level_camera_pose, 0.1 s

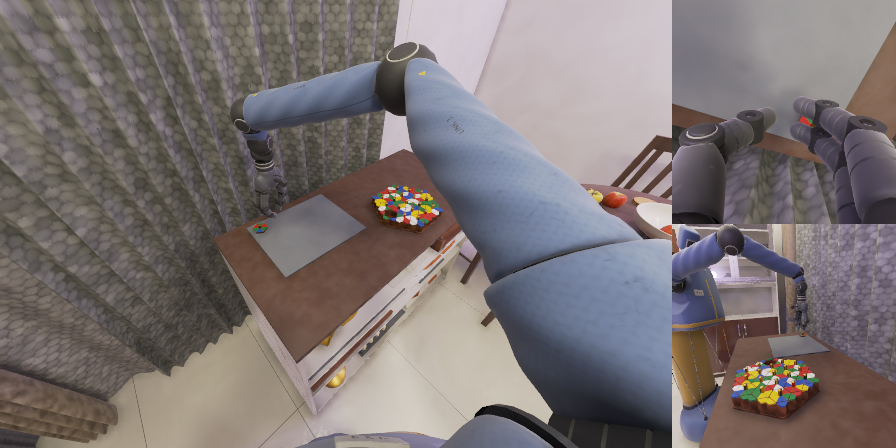R -238 565 703, 0 100 -1, -55 -1 -83, 15, tips 0 -20 177, 15 19 178, -15 18 178. Base. Head -10 42. Camera 661, 0 67 74, 100 0 0
R440641426500600499445499417015t500500500i500500500m500500500 B500500500 E500500

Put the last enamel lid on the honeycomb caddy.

R427643423499600499445499417016t500499499m500499500
